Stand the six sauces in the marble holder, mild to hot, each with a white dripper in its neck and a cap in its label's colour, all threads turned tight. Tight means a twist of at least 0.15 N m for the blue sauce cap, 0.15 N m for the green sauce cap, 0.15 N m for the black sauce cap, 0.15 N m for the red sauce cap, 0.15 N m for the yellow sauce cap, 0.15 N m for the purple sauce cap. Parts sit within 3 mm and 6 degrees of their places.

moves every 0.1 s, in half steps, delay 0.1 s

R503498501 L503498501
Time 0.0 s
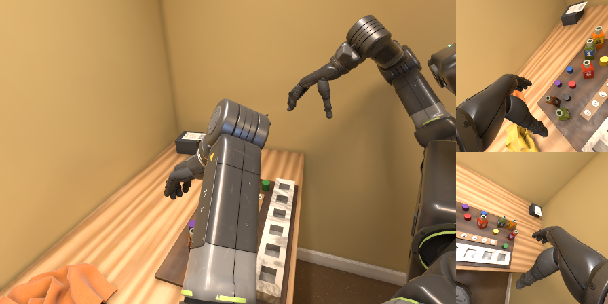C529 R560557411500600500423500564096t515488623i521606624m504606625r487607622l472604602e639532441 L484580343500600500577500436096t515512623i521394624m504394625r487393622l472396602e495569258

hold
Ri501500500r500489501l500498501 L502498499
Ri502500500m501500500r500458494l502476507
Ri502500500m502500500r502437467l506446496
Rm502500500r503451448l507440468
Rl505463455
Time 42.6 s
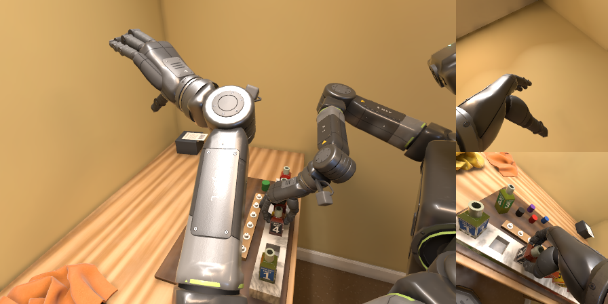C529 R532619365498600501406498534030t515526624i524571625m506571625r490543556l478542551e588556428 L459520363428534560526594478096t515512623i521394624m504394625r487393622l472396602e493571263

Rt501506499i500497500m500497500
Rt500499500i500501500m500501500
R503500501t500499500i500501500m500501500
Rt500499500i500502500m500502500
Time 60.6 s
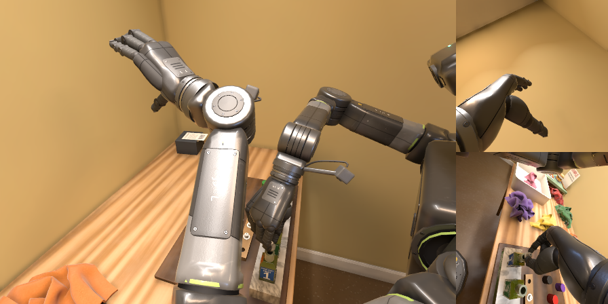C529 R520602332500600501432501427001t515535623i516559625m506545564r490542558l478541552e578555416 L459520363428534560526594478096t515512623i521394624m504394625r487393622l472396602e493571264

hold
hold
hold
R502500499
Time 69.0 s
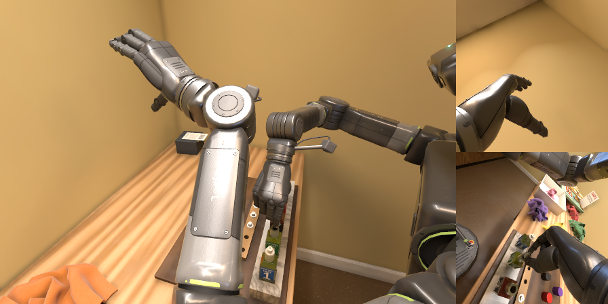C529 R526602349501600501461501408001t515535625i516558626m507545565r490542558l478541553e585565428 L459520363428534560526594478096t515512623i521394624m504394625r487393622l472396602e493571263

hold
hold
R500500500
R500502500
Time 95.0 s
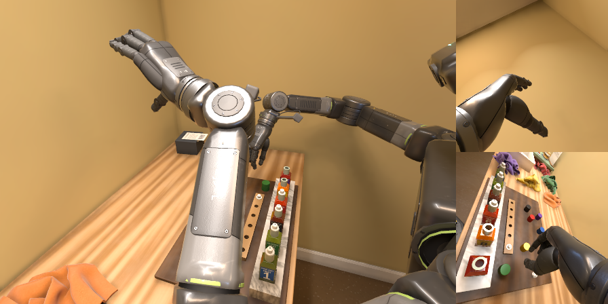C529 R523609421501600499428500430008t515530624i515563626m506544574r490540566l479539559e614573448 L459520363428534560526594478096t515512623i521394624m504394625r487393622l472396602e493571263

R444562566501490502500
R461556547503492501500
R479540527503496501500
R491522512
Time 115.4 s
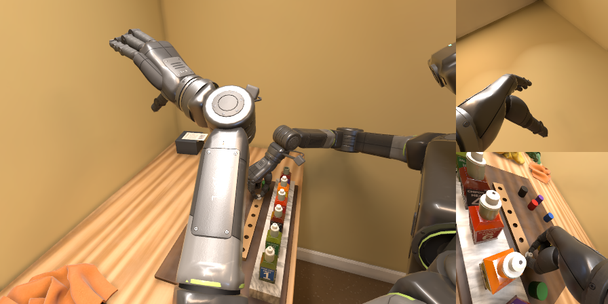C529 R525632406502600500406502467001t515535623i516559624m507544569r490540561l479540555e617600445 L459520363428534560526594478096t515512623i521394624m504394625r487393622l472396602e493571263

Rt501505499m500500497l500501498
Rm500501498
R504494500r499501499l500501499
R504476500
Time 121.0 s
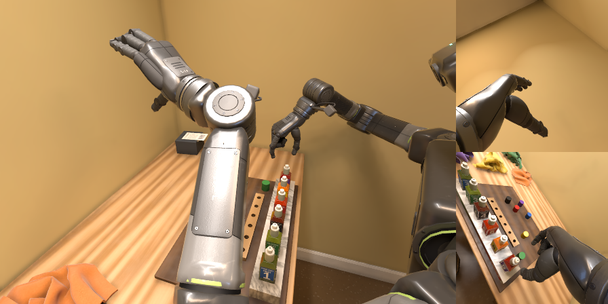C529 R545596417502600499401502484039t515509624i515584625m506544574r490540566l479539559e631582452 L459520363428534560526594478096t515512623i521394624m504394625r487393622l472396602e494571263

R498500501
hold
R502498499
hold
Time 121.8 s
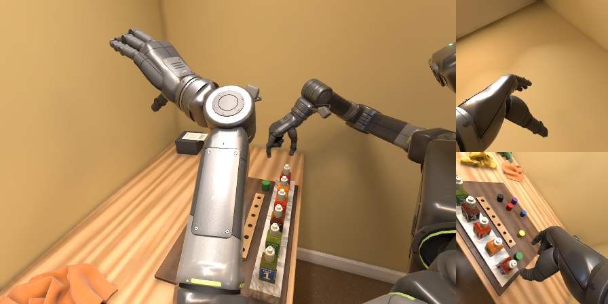C529 R544596418501600500400501491042t515507625i515587626m506543578r490540566l479539559e630582452 L459520363428534560526594478096t515512623i521394624m504394625r487393622l472396602e494571263

Rt500485498i506513498m501559536
Ri504507498m502543516
Rm502524501
Rm500510499
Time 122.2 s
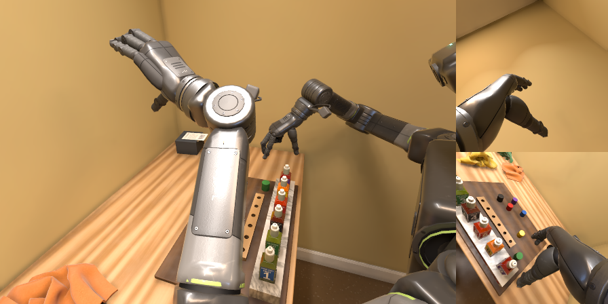C529 R544596418501600500400501491091t515490624i522602625m505591626r490540566l479539559e630582452 L459520363428534560526594478096t515512623i521394624m504394625r487393622l472396602e494571263

Rm500507500
R500500500500496500500t500505501i500494501m500491500
R497506502500490500500t500510501i500488501m500487500
R495512503498484501500t500514501i500489500m500488500
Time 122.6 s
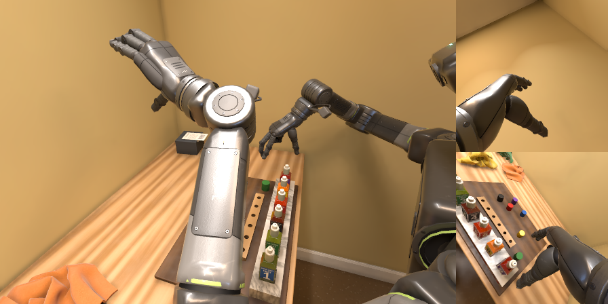C529 R544597418501600500400501490096t515490624i523603625m506603625r490540566l479539559e630582452 L459520363428534560526594478096t515512623i521394624m504394625r487393622l472396602e494571263

R494514506498482501500t500512500i500493499m500490500
R494516506500480500500t500511500i501493499m500488500
R490524506500476500500t500512500i501489500m500488500
R489532504500472500500t500512500i500489500m500489500e495514499
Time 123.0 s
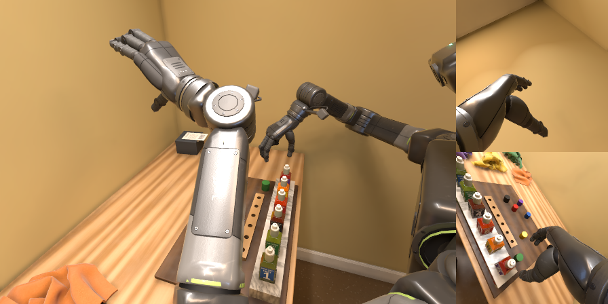C529 R542600419501600499403501478067t515506624i523590625m506586625r490540566l479539559e630584452 L459520363428534560526594478096t515512623i521394624m504394625r487393622l472396602e494571263

R488538507501468502500t500510500i500489500m500495500
R486538508501468502500t500502500i500495500m500496500
R488540507500470500500t500502500i500496500
R490540506500472500500t500502500m500497500
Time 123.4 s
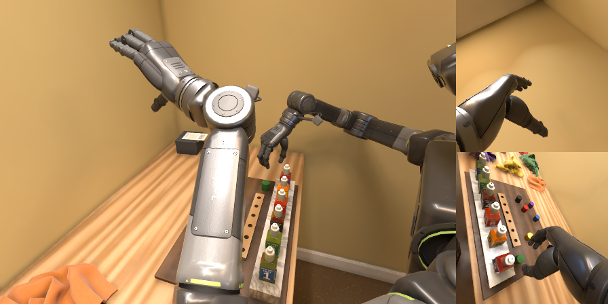C529 R539608420501600500410501457044t515517625i524577625m506576625r490540566l479539559e628588451 L459520363428534560526594478096t515512623i521394624m504394625r487393622l472396602e493571263

R490542506500474500500t500501500m500499500
R490540506500476500500t500502500i500498500m500499500
R491540505500478500500t500501500i500499500m500501500
R492534502500482500500i500501500
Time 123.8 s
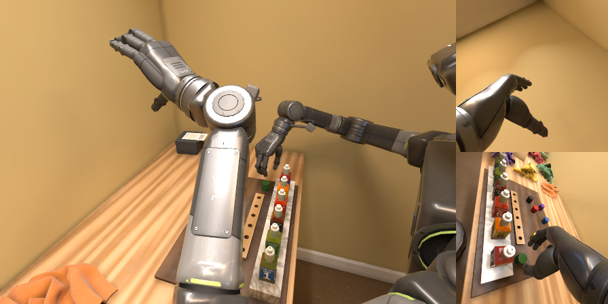C529 R536617422502600500420501440040t515518625i524575625m506574625r490540566l479539559e625593450 L459520363428534560526594478096t515512623i521394624m504394625r487393622l472396602e493571263

R497526502501490502500i500501500
R498520501501494502500
R501520502500494500500
R500516500
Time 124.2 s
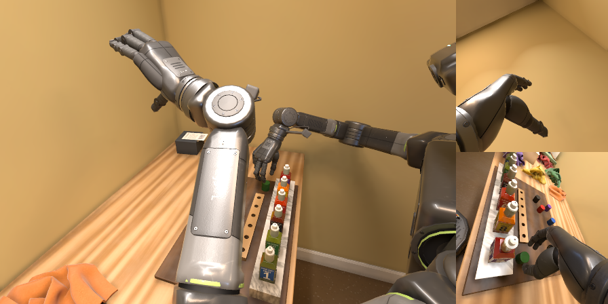C529 R535623422501600500426501433040t515519625i524575625m506575625r490540566l479539559e624596449 L459520363428534560526594478096t515512623i521394624m504394625r487393622l472396602e493571263

hold
hold
hold
hold
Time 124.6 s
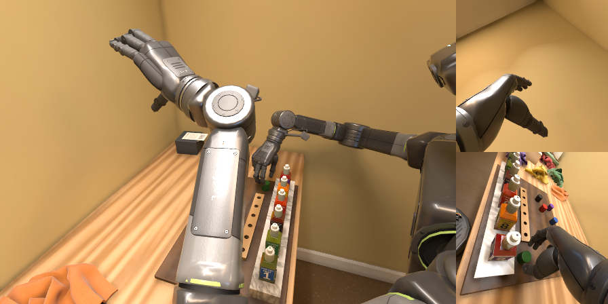C529 R535625422502600500427501432040t515519625i524575625m506575625r490540566l479539559e623597448 L459520363428534560526594478096t515512623i521394624m504394625r487393622l472396602e493571263

hold
R503496501
hold
hold
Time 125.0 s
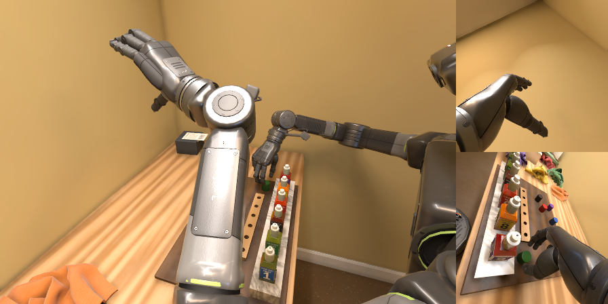C529 R535625422502600500427501432040t515519625i524575625m506575625r490540566l479539559e623597448 L459520363428534560526594478096t515512623i521394624m504394625r487393622l472396602e493571263

hold
R501512502
R501524502501500502500
R502530499
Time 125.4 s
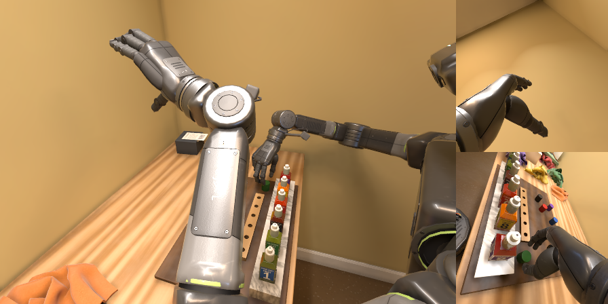C529 R535626423501600500427501432040t515519625i524575625m506575625r490540566l479539559e623597448 L459520363428534560526594478096t515512623i521394624m504394625r487393622l472396602e493571263

R502524499t500503500i500497500m500497500
R502514499i500498500m500499500
R502508499t501509498i500496499m500496499r500500499l500500499
Rt500501500i500499500m500499500r500500501l500499500
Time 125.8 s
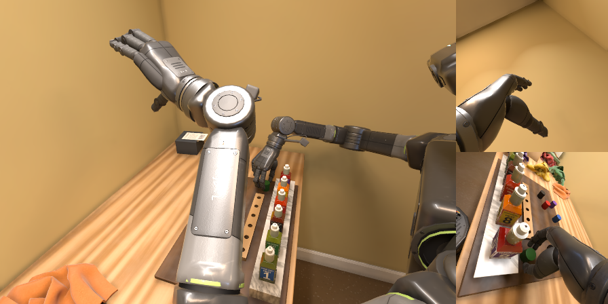C529 R534631423501600500427501432037t515521625i524573625m506573625r490540566l479539559e624600448 L459520363428534560526594478096t515512623i521394624m504394625r487393622l472396602e493571263

Rt500506499i500496499m500497499r500500499l500500499
Rt499498501i500499501m500499501r500500501l501500501
Rt500503500i500498500m500498500r500501500l501500500
Rt500497500i500501500m500500501r500500501l500500501
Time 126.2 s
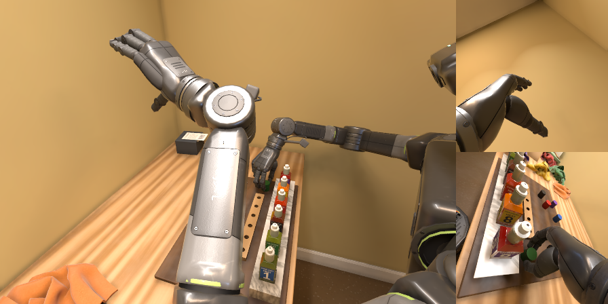C529 R534632423501600500427501432029t515526624i524570625m506571625r490540565l478539559e624600448 L459520363428534560526594478096t515512623i521394624m504394625r487393622l472396602e493571263

Rt500498500
Rt500503500i500496500m500495500
Rt500504500i500496500
Rt500504500i500496500m500494499
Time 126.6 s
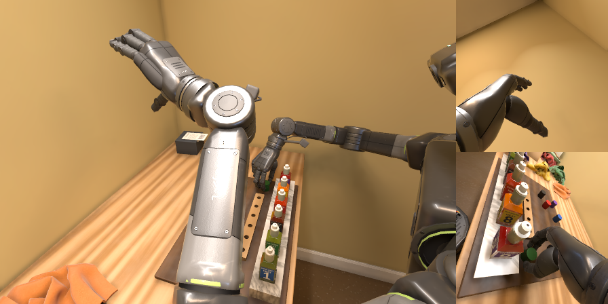C529 R534632423501600500427501432029t515525624i524569625m506569626r490540566l478539560e624600448 L459520363428534560526594478096t515512623i521394624m504394625r487393622l472396602e493571263

Rt500499500m500499500
R503498501t500506499m500497499r500500499l501500499
Rt501514497i499495499m500494498r500500497l501500497
Rt502520495i499492498m500492497
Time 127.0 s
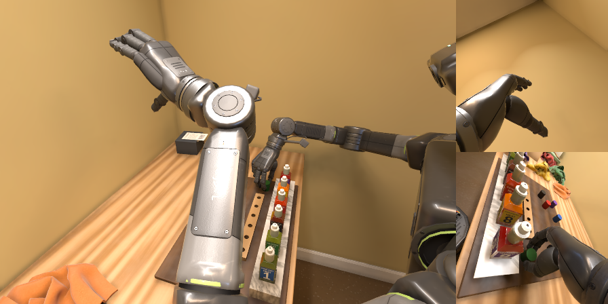C529 R534632423501600500427501432025t515526624i524566625m506566625r490540566l479539560e624600448 L459520363428534560526594478096t515512623i521394624m504394625r487393622l472396602e493571263

Rt501517495r500500497l501500497
R501482495500496500500t501518494i499490497m499490496r500500497l501500497
R501456486500488500500r500500497
R498430462500472500500t501517495r500500497l500500498e463466497
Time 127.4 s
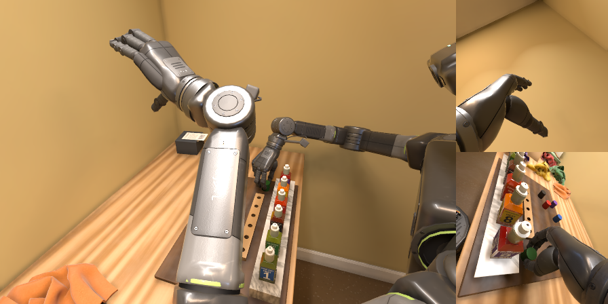C529 R535631422501600500428501431021t516529624i524566625m506566625r490540562l479539556e624600448 L459520363428534560526594478096t515512623i521394624m504394625r487393622l472396602e493571263

R494414431500452500500r500500497l500500498e437458489
R490412406500436500500e411458477
R489418392500426500500r500501498l500501498e398460463
R487424386500420500500e390458450
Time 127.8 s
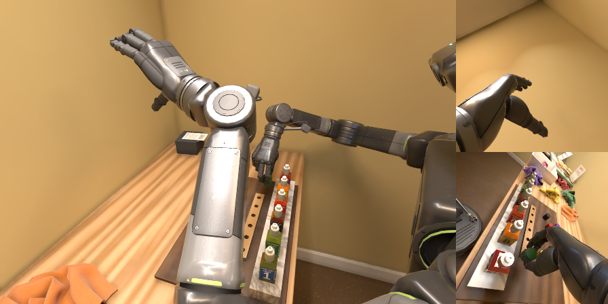C529 R533615410501600501452501412021t516529624i524566625m505565625r491540559l479539553e612592446 L460520363428534560526594478096t515512623i521394624m504394625r487393622l472396602e494571263

R489430385500418500500e389452436
R490436380499414498500r499501499l500501499e393430427
R490438380500414500500e405404420
R489444378500414500500e414392405
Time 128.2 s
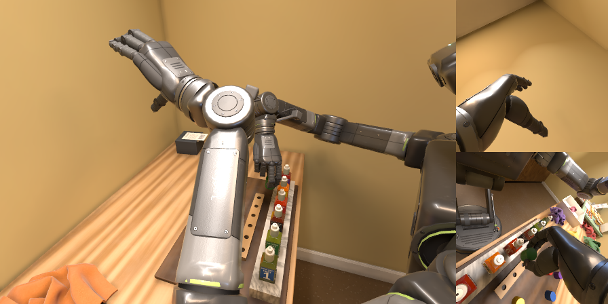C529 R530600385500600501511501401021t516529624i524566625m505565625r490541557l479541552e590581433 L459520363428534560526594478096t515512623i521394624m504394625r487393622l472396602e494571263

R490448375500412500500r500501499l500501499e419392381
R490466380500414500500e427412364
R490490387498418501500e439434357
R493518418498440501500e465462392
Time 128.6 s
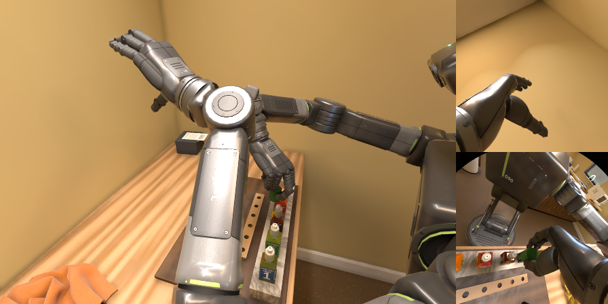C529 R527591360500600501568501426021t516529624i524566625m505565625r490542556l478542551e573560410 L459520363428534560526594478096t515512623i521394624m504394625r487393622l472396602e493571263

R500540461e482492450
R503542493500494500500
R503526505
R504510502
